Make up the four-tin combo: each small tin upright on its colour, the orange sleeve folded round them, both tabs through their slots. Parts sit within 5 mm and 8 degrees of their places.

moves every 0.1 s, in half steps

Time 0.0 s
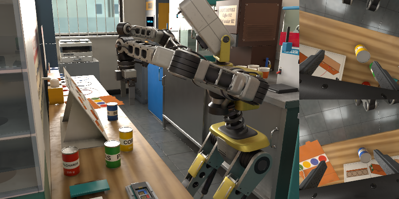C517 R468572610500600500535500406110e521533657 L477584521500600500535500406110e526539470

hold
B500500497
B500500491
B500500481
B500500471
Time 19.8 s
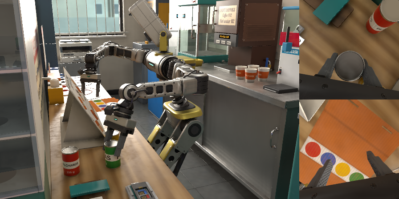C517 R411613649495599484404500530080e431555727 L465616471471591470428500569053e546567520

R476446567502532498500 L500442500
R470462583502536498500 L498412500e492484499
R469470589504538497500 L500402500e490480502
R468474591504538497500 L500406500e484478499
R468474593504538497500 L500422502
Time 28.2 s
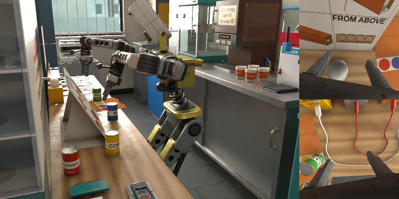C517 R393594702491599495453500588080e450553754 L442601589458590494486500599080e498549531

L533502390500482498500
L533504390500480498500e601522462
L534504392498480500500e602522469
L532502393498482500500
L531502391500482500500
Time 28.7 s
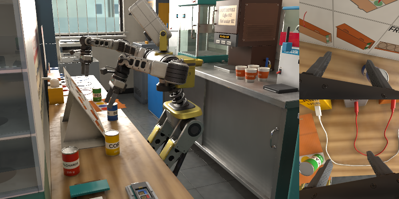C517 R393594702490599495453500588080e450553754 L451602560460591487469500595080e525556521

L533504390500482498500
L533504390498482498500
L533504390498482500500
L531502389500480500500
L527502390500480500500
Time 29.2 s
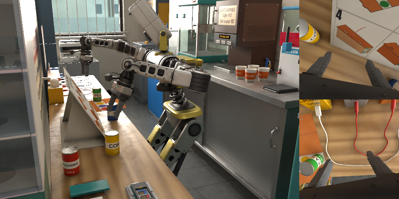C517 R393594702490599495453500588080e450553754 L460603530463591481453500588080e547564521

L521502391500482500500
L517504389498482500500
L510502386498480500500
L503502390500482500500
L498502411500486500500
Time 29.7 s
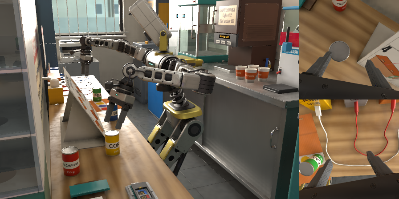C517 R393594702490599495453500588080e450553754 L463604501466591475439499580080e552566522

L495502436498488500500
L494498469
L498498490
hold
L500500500
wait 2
L498502502
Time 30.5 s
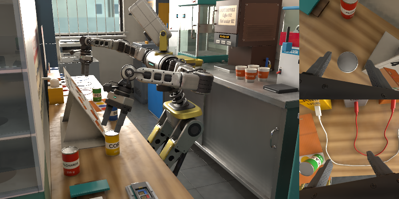C517 R393594702490599495453500588080e450553754 L462603495467590473436500577080e550566521

hold
hold
hold
L500528500
L500556500
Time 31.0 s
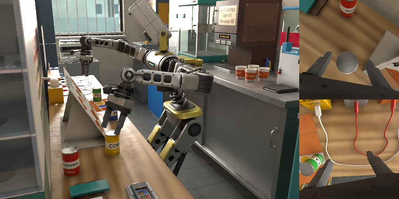C517 R393594702490599495453500588080e450553754 L462608495467591473436500577080e550566521

L500566500
L502556500
L502534500
hold
hold
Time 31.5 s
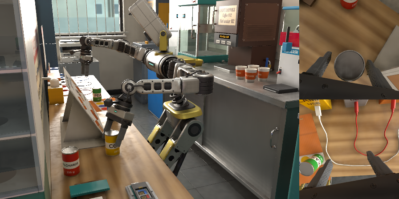C517 R393594702490599495453500588080e450553754 L462617495467591473436500577080e551567522

L500498500500500500464
hold
hold
hold
L498494500
L498470500
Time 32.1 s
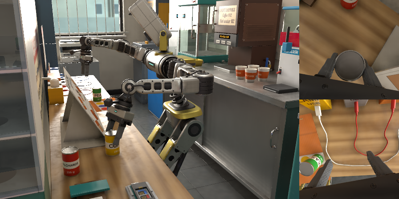C517 R393594702490599495453500588080e450553754 L462617495467591473436500577053e551567522

L498438500
L500414500
L500404500
L500408500
L500422500
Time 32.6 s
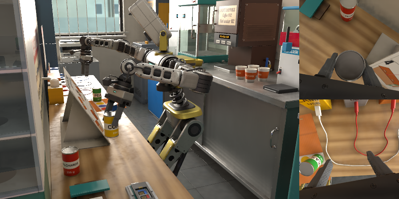C517 R393594702490599495453500588080e450553754 L462596495467591473436500577053e549565521

L500454500
L500484500
hold
hold
L492500532500506500500
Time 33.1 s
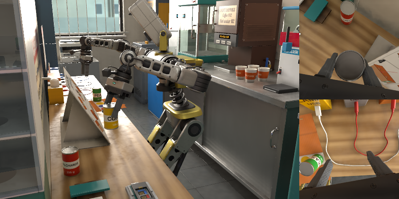C517 R393594702490599495453500588080e450553754 L462590495467591473437500577053e547564521

L482500568500514500500
L475498596500522500500
L472498607500524500500
L471498613500524500500
L471500613502526500500
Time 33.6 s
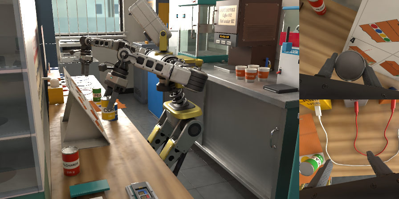C517 R393594702490599495453500588080e450553754 L455590522462590480453500588053e544563520

L471500613502526500500
L471498613500526500500
L471498613500526500500e447480499
L471498613502524500500e438476503
L471498613500524500500e430476506
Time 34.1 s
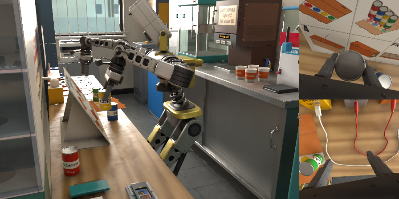C517 R393594702490599495453500588080e450553754 L447590552459591489475500597053e530559520

L473500612500526500500e425478511
L473500612500526500500
L473498612502526500500
L471498613502524500500
L471498613500524502500
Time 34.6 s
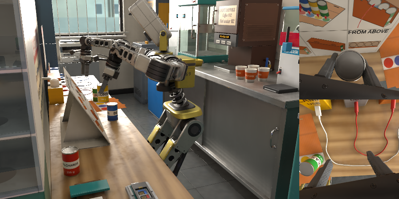C517 R393594702490599495453500588080e450553754 L440590583458591499498500600053e508554525

L471500613500526502500e415476546
L473504610500526500500
L475516608500526500500
L474530606502524500500
L474540604502524500500
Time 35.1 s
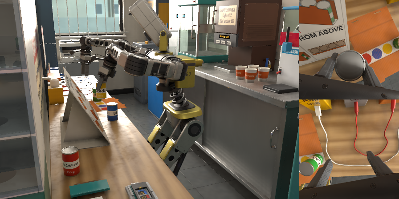C517 R393594702490599495453500588080e450553754 L432595612459591509522500598053e485551539

L476544602500526502500
L476546602500526502500e441514566
L475546600500524500500
L475544600500524500500
L477540598502524502500
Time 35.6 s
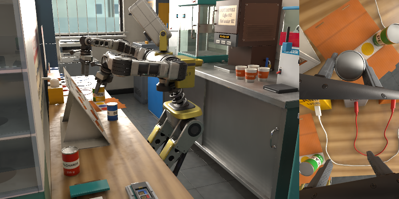C517 R393594702490599495453500588080e450553754 L426607640463591518543500590053e468556559

L478538593502524502500
L479534587500522502500
L481526573500518500500
L486520555500514500500
L491516528
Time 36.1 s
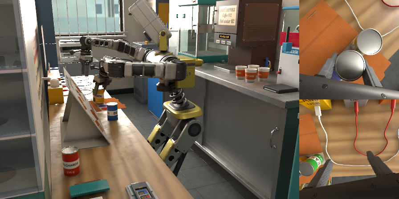C517 R393594702490599495453500588080e450553754 L422615659466591524558500582053e461562576

L497514509
L500508498
L500506498500500500521
hold
L500502498
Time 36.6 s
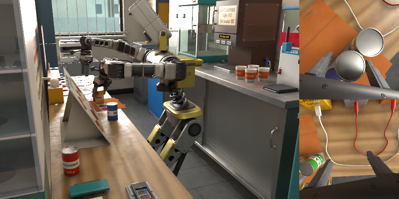C517 R393594702490599495453500588080e450553754 L421617659466591524558500582074e461563577

hold
hold
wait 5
L506470497
L510438490500500500506
L516418477500498500500e512452476
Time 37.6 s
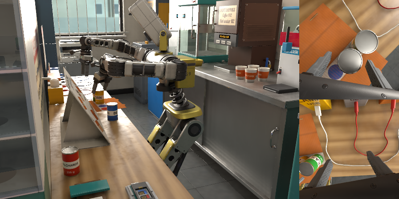C517 R393594702490599495453500588080e450553754 L423608658466591524558500582080e461560575

L519422460500494500500e518452462
L522448431500486502500e526466440
L525480404500480502500
L525498392500476502500
R503500495 L525502392498476500500
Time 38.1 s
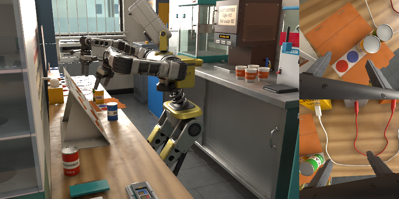C517 R393594702491599495453500588080e450553754 L429599636460590519544501590080e469553558

R513502473498494500500 L526504394498478500500
R527504444496490503500 L525506392498478500500
R538506420495488505500 L527506390500476500500
R545508409495486505500 L527504391500476502500e577502429
R548508404495484505500 L527502391498478502500
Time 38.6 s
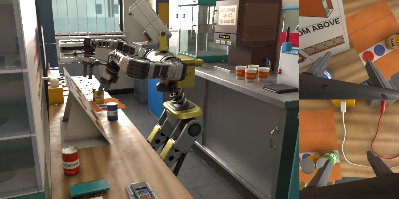C517 R402596684488599491444501583080e447552751 L436600607456589510524501597080e487555537

R550508404493484505500 L527502391498478500500
R548508404493484505500e475480464 L527504391498476500500
R548508404493484505500 L525504392498476500500
R548506404493484505500 L525504392500478502500
R548508404492484503500 L528504393500478502500
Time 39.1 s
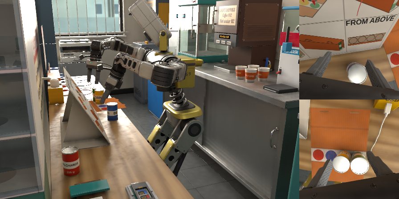C517 R414598658485597483432502574080e439548740 L443601578453588500503502600080e512559523

R548508404495484505500 L528502393498476502500
R548508404495484505500 L527502391498476500500
R548508404493484505500e472486426 L527502391498478500500
R548508404493484505500e478482421 L527502391498478502500
R548508404493482505500 L527502391498476502500
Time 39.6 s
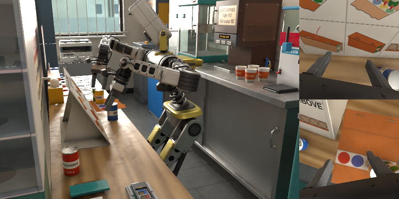C517 R427600632483595476422502563080e431544720 L451602549453588489482503598080e537564520

R548506404493482505500 L527504391500476502500
R548506404493484505500 L528502393500478502500
R548506404493486505500 L528502393498478502500
R548508404493484505500 L527502391498476502500
R548508406493484505500e508498409 L525502392498476502500
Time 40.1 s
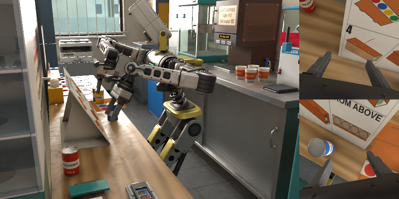C517 R440602607483593468413501550080e429543695 L458602519455587479461502592080e553566522

R548508404493484505500e514496410 L519502391500476502500
R549506408493484505500 L509502391500474502500
R539506424495486505500 L492502390498474502500
R529504444496490503500 L477502392498474502500
R515500469 L462500399498474502500
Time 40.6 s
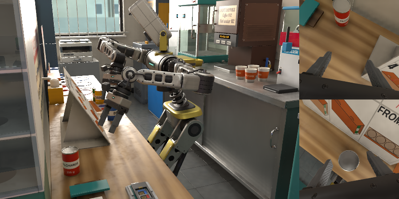C517 R451604587484591462408500540080e433544675 L457603490459586469441501581080e551566522

L447500406498476502500
R498500500498500500500e500500500 L435500412498476502500e409486490
L428500417498476502500e400482496
L427496420496476503500
L428500426498478500500
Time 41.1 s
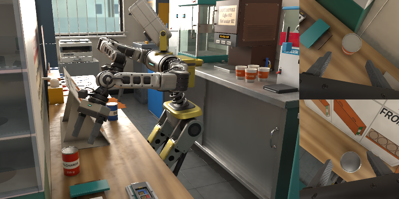C517 R451604586483591461408500539080e433544674 L440603467466585461425500566080e527563520

L440500440498482502500
L456500459498488502500
L476498478
L489498494498498500500
hold
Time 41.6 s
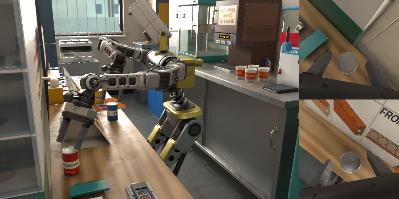C517 R451604586483591461408500539080e433544674 L433603459468585458420500560080e509563524

hold
hold
hold
R500528500 L500526500
R502556500 L500552498
R502566500 L500562498
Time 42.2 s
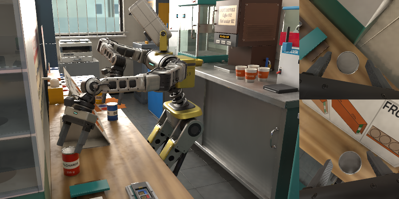C517 R451609586483591461408500540080e433547673 L433609459468585458420500560080e509565523

R502556500 L500552500
R500534502 L502530500
hold
R500500500 L500500500
R500500500500500500464 L500500500500500500464
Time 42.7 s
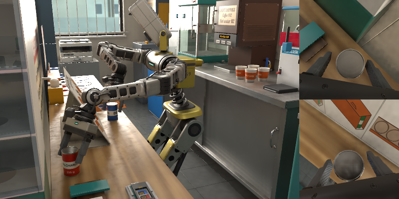C517 R451617586483591461408500539080e432551672 L433616459468585458420500560080e509568523

hold
hold
hold
R500496500 L500496500
R500478500 L500470500
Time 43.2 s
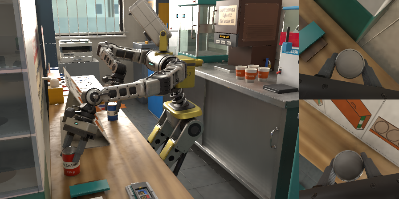C517 R451617586484591461408500539053e432551672 L433615459469585458420500560053e509568523

R500456500 L498438500
R500446500 L500410502
R500448500 L500402502e493456505
R500466500 L500408500
L500422500
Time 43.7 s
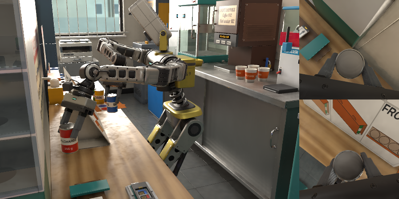C517 R451606586484591461408500539053e433545674 L433593459468585458420500560053e508559524

L498454500
L500482500
hold
hold
R490500532500492500500 L522498522500496500500
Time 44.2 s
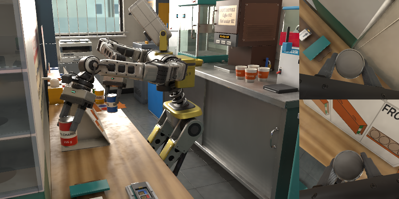C517 R451606587484591461408500539053e433545674 L433589459469585458420500560053e506557525

R476502567500482500500 L547500544500492500500
R466502592500476500500 L568498563500488500500
R463504600500474500500 L576500574500488500500
R459506603500474500500e488516624 L581502577500486500500
R462508604500474500500e500518624 L579500579502486500500
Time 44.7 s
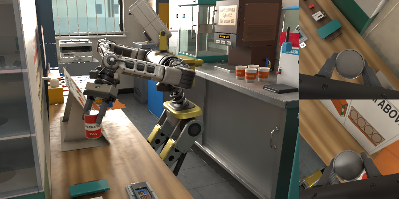C517 R441607612493590458401500517053e427549701 L451589477473584454414500551053e532561520

R461510602502474500500e509522618 L570500585502486500500
R463514600502474500500e518526611 L559500593502484500500
R466520593500474500500 L542500600502484500500
R469526587500476500500 L527500605500484498500
R473526576502480500500 L509500608500484498500
